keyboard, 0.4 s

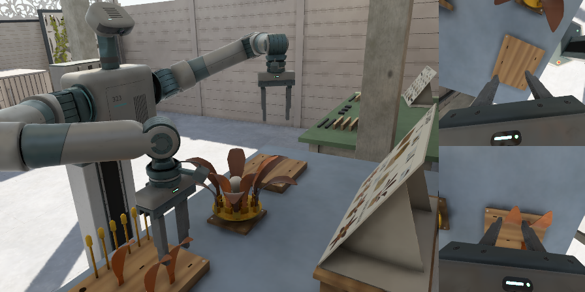R -122 452 593, 0 100 0, -56 0 -83, 54. L 193 332 1188, 0 100 0, -100 0 7, 73. Base. Camera 578, -2 34 94, 100 5 0

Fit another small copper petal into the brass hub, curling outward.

R> x19
